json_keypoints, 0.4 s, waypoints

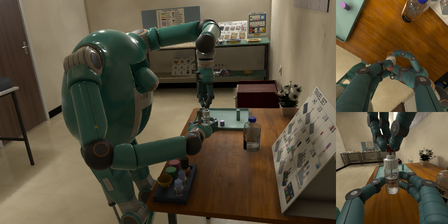R 393 -9 135, 1 100 -6, 100 -1 -1, 24, tips 0 -21 145, 12 21 146, -12 21 146. L 397 -2 211, -2 -3 -100, 59 -80 1, 0, tips 0 9 145, 12 -7 146, -12 -9 146. Base. Camera 627 -1092 587, -32 88 -34, 95 31 -8
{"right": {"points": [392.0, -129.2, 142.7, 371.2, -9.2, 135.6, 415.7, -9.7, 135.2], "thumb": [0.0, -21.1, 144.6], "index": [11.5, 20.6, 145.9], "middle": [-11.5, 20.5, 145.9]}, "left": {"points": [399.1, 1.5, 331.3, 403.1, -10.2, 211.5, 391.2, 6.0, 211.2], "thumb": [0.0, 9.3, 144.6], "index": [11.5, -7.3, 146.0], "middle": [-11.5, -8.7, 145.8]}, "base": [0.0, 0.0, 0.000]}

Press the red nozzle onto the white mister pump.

{"right": {"points": [392.1, -129.1, 144.9, 378.6, -9.1, 138.1, 408.3, -9.5, 137.8], "thumb": [0.0, 6.7, 130.9], "index": [11.5, -2.2, 137.1], "middle": [-11.5, -2.2, 137.1]}, "left": {"points": [399.0, 1.8, 323.2, 403.0, -9.6, 203.4, 391.1, 6.5, 203.2], "thumb": [0.0, 4.1, 142.8], "index": [11.5, -3.2, 144.6], "middle": [-11.5, -4.7, 144.4]}, "base": [0.1, 0.0, 0.000]}
